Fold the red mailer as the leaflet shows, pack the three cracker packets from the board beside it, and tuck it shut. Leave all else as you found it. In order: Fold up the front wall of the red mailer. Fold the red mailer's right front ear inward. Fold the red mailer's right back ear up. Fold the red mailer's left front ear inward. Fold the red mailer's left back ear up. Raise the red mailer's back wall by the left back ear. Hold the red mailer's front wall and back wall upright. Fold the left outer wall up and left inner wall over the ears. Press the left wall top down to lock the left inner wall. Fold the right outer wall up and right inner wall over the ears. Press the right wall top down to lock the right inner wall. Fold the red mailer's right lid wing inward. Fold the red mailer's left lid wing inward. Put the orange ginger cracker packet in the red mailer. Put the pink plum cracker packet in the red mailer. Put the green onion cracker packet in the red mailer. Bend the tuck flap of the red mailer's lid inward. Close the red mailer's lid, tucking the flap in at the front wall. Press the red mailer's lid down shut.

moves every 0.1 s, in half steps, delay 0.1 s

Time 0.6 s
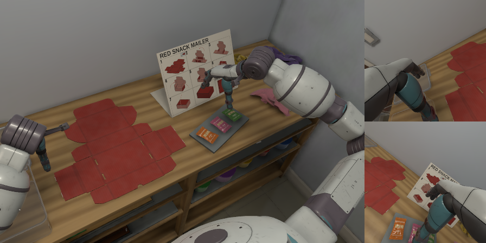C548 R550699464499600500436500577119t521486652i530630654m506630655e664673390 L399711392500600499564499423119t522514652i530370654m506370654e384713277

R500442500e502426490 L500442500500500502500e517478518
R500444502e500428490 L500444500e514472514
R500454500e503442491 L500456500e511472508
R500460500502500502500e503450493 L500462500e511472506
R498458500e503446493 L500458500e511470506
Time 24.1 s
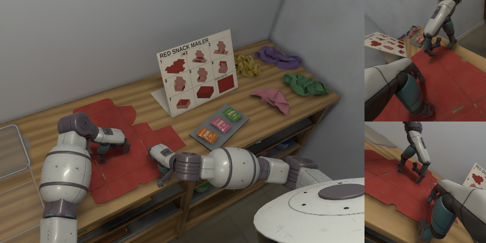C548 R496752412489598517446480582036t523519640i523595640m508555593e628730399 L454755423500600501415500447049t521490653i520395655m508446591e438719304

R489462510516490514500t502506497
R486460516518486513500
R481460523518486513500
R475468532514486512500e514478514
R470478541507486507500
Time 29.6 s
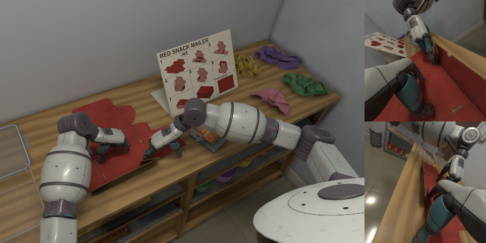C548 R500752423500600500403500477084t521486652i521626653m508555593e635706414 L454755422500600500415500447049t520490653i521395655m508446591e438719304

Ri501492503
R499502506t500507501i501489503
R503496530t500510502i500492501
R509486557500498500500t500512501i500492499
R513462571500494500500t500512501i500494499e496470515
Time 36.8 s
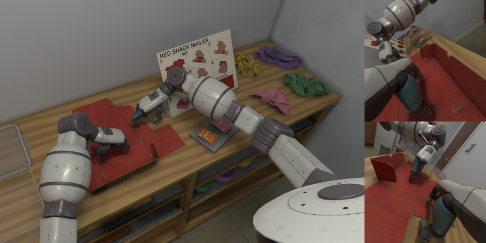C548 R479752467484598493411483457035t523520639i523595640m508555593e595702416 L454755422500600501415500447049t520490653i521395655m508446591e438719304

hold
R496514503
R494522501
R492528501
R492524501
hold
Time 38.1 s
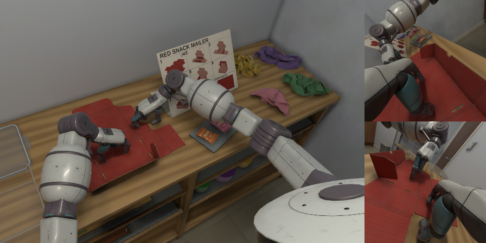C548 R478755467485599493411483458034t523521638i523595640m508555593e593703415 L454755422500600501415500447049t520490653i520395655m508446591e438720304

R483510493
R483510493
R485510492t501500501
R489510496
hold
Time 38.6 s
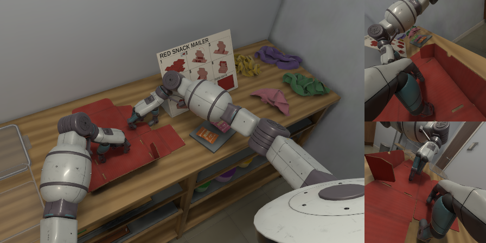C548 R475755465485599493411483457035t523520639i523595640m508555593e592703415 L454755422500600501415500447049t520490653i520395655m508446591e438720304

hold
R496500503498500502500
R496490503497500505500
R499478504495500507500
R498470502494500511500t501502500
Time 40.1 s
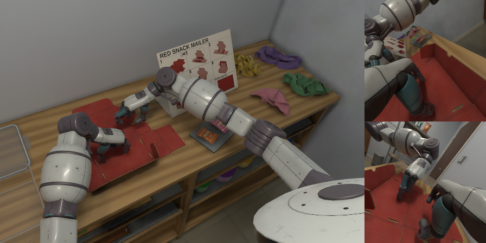C548 R460743456475596488413473458034t523521639i523595640m508555593e586702414 L454755423500600500415500447049t521490653i521395655m508446591e438719304

R453536481509500478500
R458540480507500483500
R467546481506500489500
R476548486
R485534494
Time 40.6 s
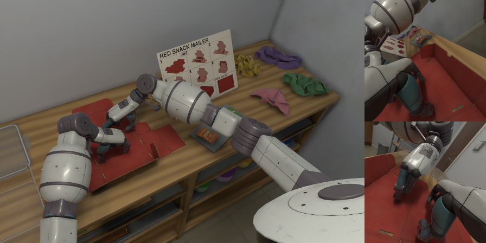C548 R451753451488599494411487457034t523521639i523595640m508555593e574700411 L454755422500600500415500447049t520490653i521395655m508446591e438719304

hold
R496504503
hold
hold
hold
R532490523498500500500
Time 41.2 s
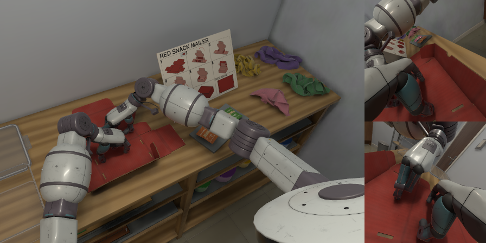C548 R450755450488599494411486457034t523521639i523595640m508555593e574701411 L454755422500600500415500447049t520490653i521395655m508446591e438719304

R568476544498500502500
R590470559e577490529
R590472557496500503500e571488526
R583470556496500503500e566486522
R579480553
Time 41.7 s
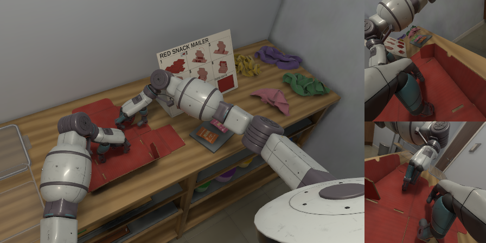C548 R469747461485599494411484457034t523521639i523595640m508555593e591699417 L454755423500600501415500447049t520490653i521395655m508446591e438719304

R554514538498500500500
R530550522498500500500
R507550507
hold
R496506503
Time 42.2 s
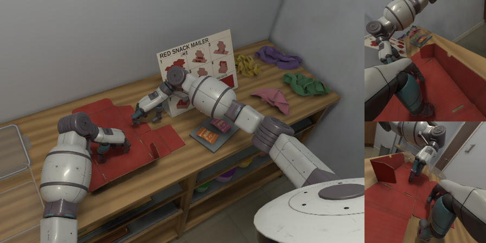C548 R479752467484598493411483458034t523521639i523595640m508555593e595701416 L454755423500600500415500447049t521490653i521395655m508446591e438720304

hold
R498506502
hold
R496508503
R494518501
R494524501
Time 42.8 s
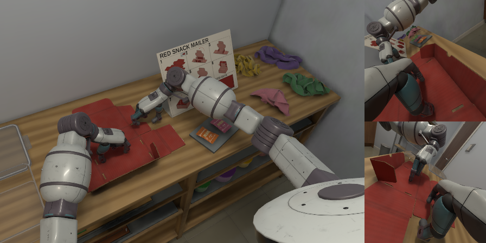C548 R479752467485599493411483457034t523521639i523595640m508555593e595702416 L454755422500600501415500447049t520490653i521395655m508446591e438720304

R494526501
R494520503
hold
R496512503
Rt500499501
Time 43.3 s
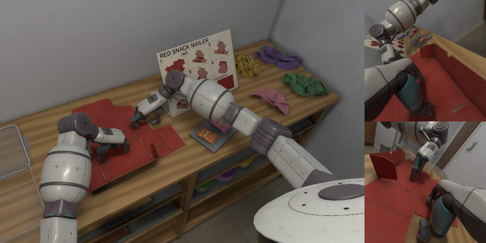C548 R478756467485599493411483458034t523521638i523595640m508555593e594703416 L454755422500600501415500447049t520490653i520395655m508446591e438720304

hold
R494510501
R492510499
R487510496
R483510495t500499501
R481510493
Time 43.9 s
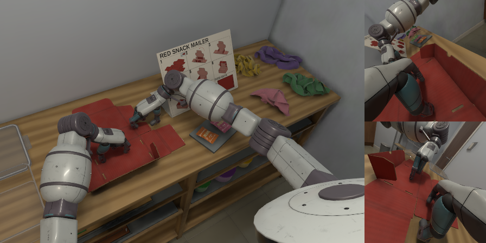C548 R476755466485599493411483458034t523520638i523595640m508555593e593703415 L454755422500600501415500447049t520490653i520395655m508446591e438720304

R483510493
R487510494
Rt500500501
hold
Rt501501501
hold
R494506501498500502500t501502500
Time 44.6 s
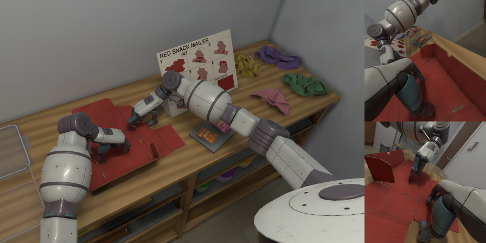C548 R475755465485599493411484457036t522519639i523595640m508555593e592703415 L454755422500600501415500447049t520490653i520395655m508446591e438720304

R496498501
R496486503495500507500
R496474503494500511500t502503499e511496504
R496468501492500515500
R491464497491500518500
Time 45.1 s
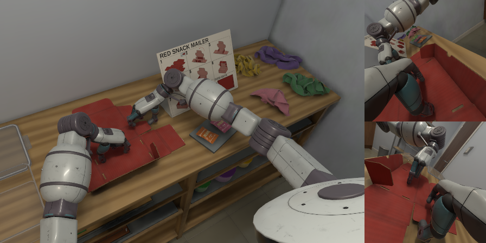C548 R474750465478597490413476458035t523520640i523595640m508555593e594703416 L454755423500600500415500447049t521490653i521395655m508446591e438719304

R487466494489500520500t501503499
R478468489487500522500
R467476481491500518500
R455488472497500505500t500503499
R444506468501500494500
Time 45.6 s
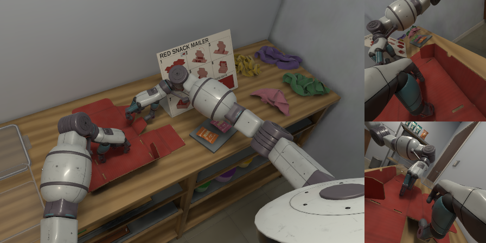C548 R469739461465592484417462460033t524522638i523595640m508555593e595705415 L454755423500600501415500447049t520491653i520396655m508446591e438719304

R439524471506500485500
R437540475507500481500e447480498
R442550481509500478500t499494504
R449552484509500478500t498491504
R455538481509498482500t499494502
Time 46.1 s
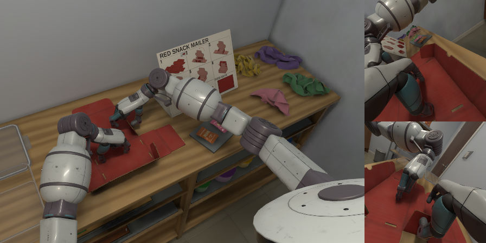C548 R456746454482598491412479458033t524522639i523595640m508555593e581700414 L454755423500600500415500447049t521490653i521394655m508446591e437720303

R462540479508500487500t498496502
R469548483503500493500
R478542489t499500500
R490526498
Rt500502499
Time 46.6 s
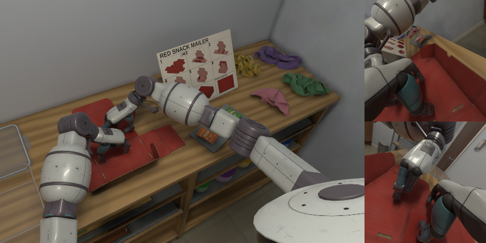C548 R450753451488599495411487457037t522518639i523595640m508555593e574700411 L454755422500600501415500447049t520490653i520395655m508446591e438719304

Rt500502500
Rt501502500
R501500504t500497505i499503506 Lt501501501i501498500
R514472514t500495509i498507512 Lt501510502i501489501m500500501
R530454526498498502500t500494513i499505513 L498524498t501520500i501481500m500500502
R546454533498494500500t496500509e538474521 L498516498t502520499i501477498
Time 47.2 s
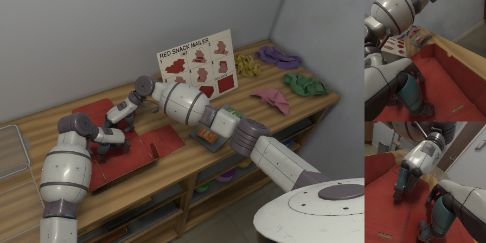C548 R453748453487599495411486456044t522515647i521602651m508555593e577698413 L454755423499600500415499447057t520493655i521385656m508446592e438719304

R551474527498486500500t502500505i500503503 L493488495t502522497i501486497
R545484519498478500500t501498502 L493442491t501517495i501491497
R537494504500480500500t501496501 L491410479502496498500t500509497
R527500492502490498500t500496500 L490408459502488500500t499502500i500496499
R523506476501496496500t499498500 L486432437500478500500t500497501
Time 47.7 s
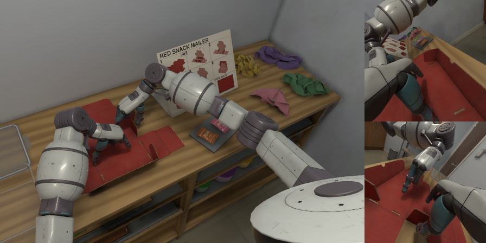C548 R463743456488599493417486445047t522512653i522605654m508555593e583696416 L452743420500600500417500445087t522517650i522373654m508446593e433716300

R522508462501500496500 L482460424500470498500t500497501
R526512447503500495500t500499500 L479482416500466498500t500498501
R528514433507500495500e568518506 L478490412498464498500
R520514420512500496500 L480488412500462498500
R505510416516500500500 L482488412500464498500
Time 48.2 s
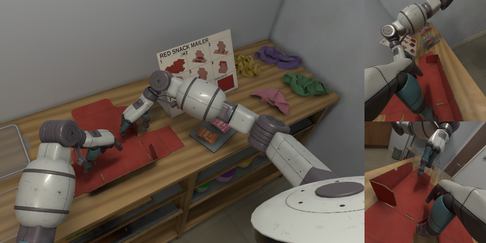C548 R470746444492600498417492445049t522511653i522605654m508555593e597700417 L447734399499600500436500423086t521514652i522370653m508446593e425718275

R495516414521500503500 L480490410500464498500
R488516419521500503500 L478490412498464498500
R491524439514500502500 L479490414498464498500
R495532468506500501500 L481490416500464500500
R498540490502500502500e505514495 L484496422500464500500
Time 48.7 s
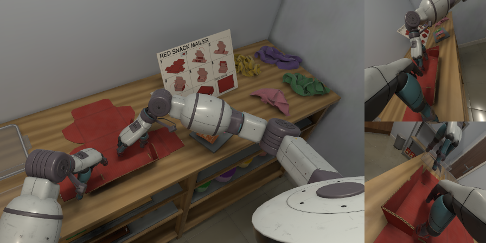C548 R469750425491599514417501444049t522510653i522605654m508555593e604705416 L442730376500600500465500406085t521514652i522370653m508446593e421716246

R500540498 L489504431498464500500
R502536502 L493512442498464498500
Ri500501501 L495522454498464498500e504486433
R501536504 L496532464498464498500
L501532469500464500500
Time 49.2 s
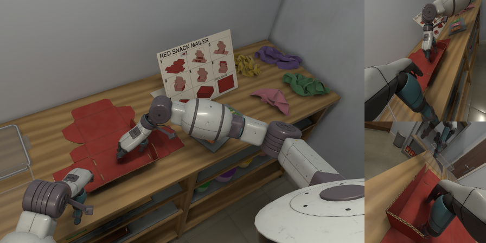C548 R469753425489598515417500445049t520510653i520604654m508555593e605705416 L440732360500600500497500400085t521514652i522370653m508446593e422712226

Rt502501501i502503501 L503526477500472500500
L498512490
hold
Rt503501501 L497504505
Ri502504500
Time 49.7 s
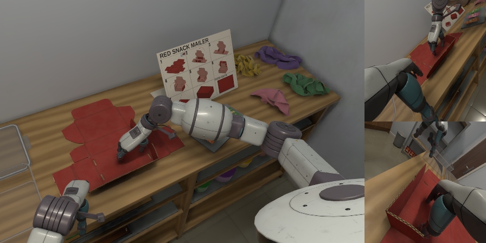C548 R469753425489598515417499445049t520510653i521604655m508555593e605705416 L441736355500600500513500401085t521514652i522370653m508446593e423713222

L498526498500496500500
Ri502504500 L501566492500490500500
Rt503501500 L510592496498488500500
L521588517500490500500
Ri502504501 L517562542500496500500
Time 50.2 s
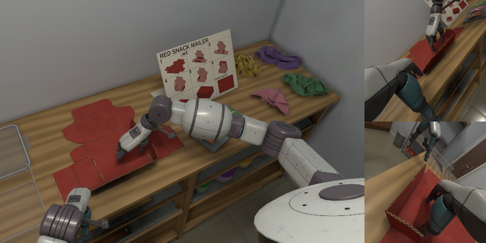C548 R469753425490598516417500445049t521511653i521604654m508555593e604705416 L442749354500600500519500402085t521514652i522370653m508446593e428719219

L497536559500504500500
Ri503505500 L470514567500512500500
Rt503500500 L454506568500518500500
L453504564500524500500
Rt503500500 L464502558500532500500
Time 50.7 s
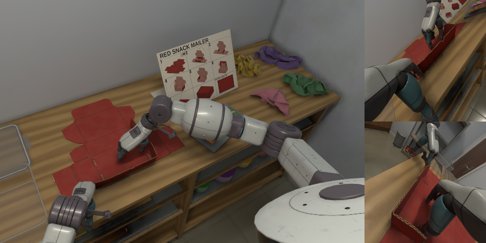C548 R469753425490598515416500445049t521511653i522605654m508555593e604705416 L439755369500600500511500401085t521514652i522371653m508446593e428724234

Ri502505501 L478500554500536500500
L486500551500538500500
L491502546500540500500
Rt503500501 L492502542500540500500i500498499
Ri501505500 L502502538500540500500
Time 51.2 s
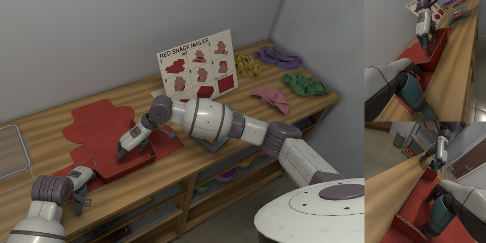C548 R469753425489598515417499445049t521511653i522605655m508555593e605705416 L435755381500600500477500403085t521514652i522371653m508446593e425722248

L511502533500538500500
L526502526500538500500
Ri501506500 L535502517500534500500
L544504507500528498500
L546506499500520498500
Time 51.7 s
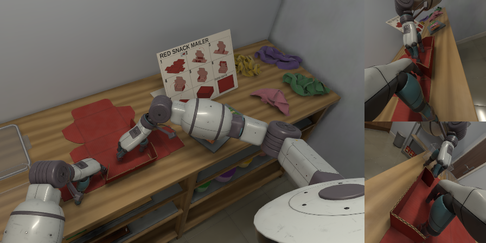C548 R469753425489598515417500445049t521511653i522605655m508555593e604705416 L441754387499600500446500416085t521514652i521370652m508446593e425723258

L536504496500514500500
Ri501506500 Li501501500
L500504502i501503501
L498506502498500498500i501504501
Li501505502
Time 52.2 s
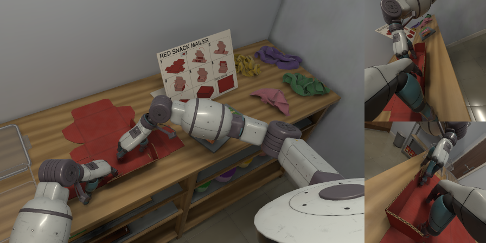C548 R469753425490598515417500445049t521511653i521605655m508555593e604705416 L447754386499600500440500420085t521514652i521371652m508446593e426723258

Li501507502
Ri501506500 L489502506t500498501i501513504
L461496512t500494501i500514502
Rt504499500 L438482518500502500500t500491501i500513501
Ri502507500 L430458517500508500500t500489501i500509499
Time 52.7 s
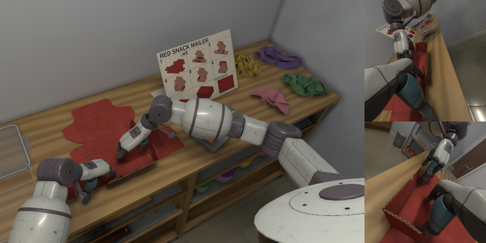C548 R469753425490598515417500445048t521511653i521605655m508555593e604705416 L443753387500600500440500420075t522511652i521384656m508446593e425721260

L432440519500514500500t500489500i500508499
L429432527498520500500t500493499i500509497
Ri501507500 L429442539500524498500t500496499i501510492
L430462559501526496500t500494500i501507492
Rt504498501 L435488577505524493500t500491500i501504492
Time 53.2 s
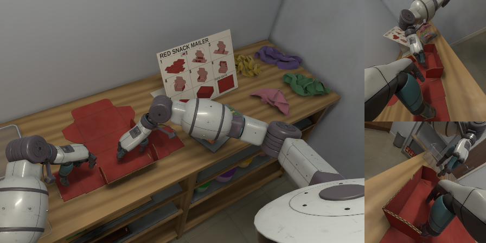C548 R469753425489598515417500445049t521511653i522605655m508555593e604705416 L425738394501600501428502431054t522498653i522400650m508446593e421712276

L445512591509520491500t500490498i501503492
L456530596510516488500t500490493
L464544593510514488500t501489486i500501497
L472556581509510491500t501492497i500503500m500500499
L490572556505506495500t500502503i500500501m500499500
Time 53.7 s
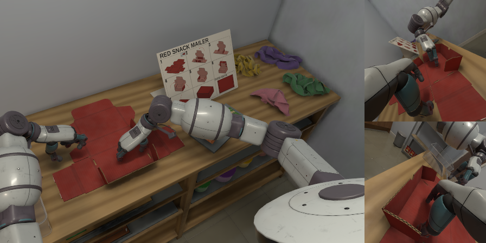C548 R469753425490598516417500445049t521511654i521605655m508555593e604705416 L414743418514599509418517446035t523480643i523405640m508446593e429706304

L503576532t500501500i500499500m500499500
L504554514t500498495i500501500m500500501
Rt504497500 Lt500491494i501506498m500501497
Lt500488497i501511498m500501496
Lt500501497i500498500m500500501
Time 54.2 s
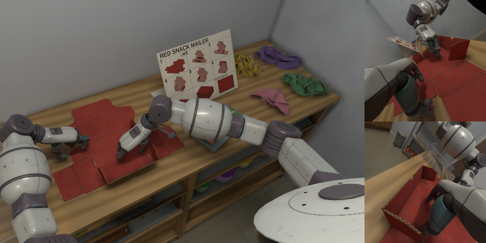C548 R469753425490598515417500445049t521511653i521605655m508555593e604705416 L415753421514598510417517447029t523477643i524408640m508446592e433707309

Ri501508501 Lt500504500i500496501m500500502
Ri501508500 Lt500507497i499492501
Ri501508500 L495508505
L495510507
L495510507
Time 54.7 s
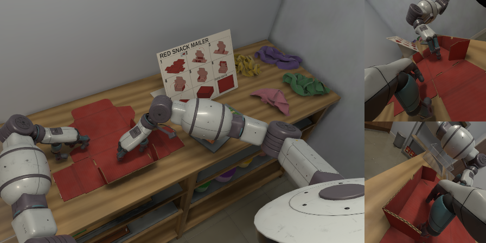C548 R469753425489598515417500445049t521511653i521606655m508555593e604705416 L415753422514599510417517446034t523479639i524405640m508446593e433707309

hold
hold
L499518504
L499530504
L501536506
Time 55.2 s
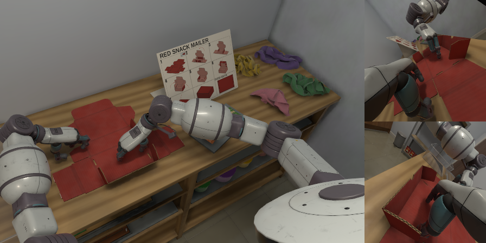C548 R469753425489598515417500445049t521511653i521606655m508555593e604705416 L415755422514599510417517446034t523480639i523404640m508446593e434708310

L499530506
L499522504
hold
Rt504497500
hold
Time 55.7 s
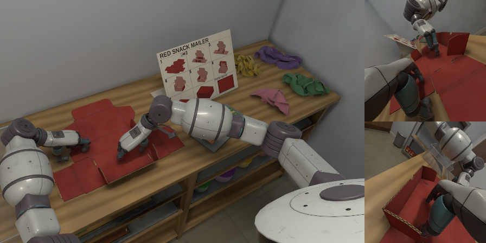C548 R469753425489598515417499445049t521511653i521606655m508555593e604705416 L415758422513599509417516446033t523479638i523404640m508446593e434708310

L499516506t501501502
L503514508t501502502
Ri501507499 L508512511
L510512513
L512514514
Rt504497500 L514514514
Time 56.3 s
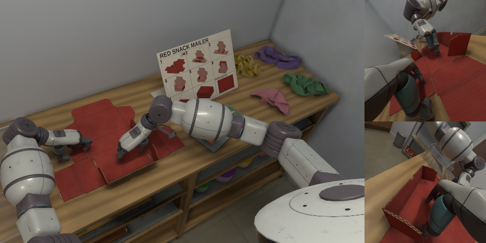C548 R469753425490598516417500445050t521510653i521606654m508555593e604705416 L416758423513599509417516446034t523480639i523404640m508446593e435709311

Ri501506500 L514514514
hold
Rt503497501i501506501 Lt501499501
L503516508
Lt501498501
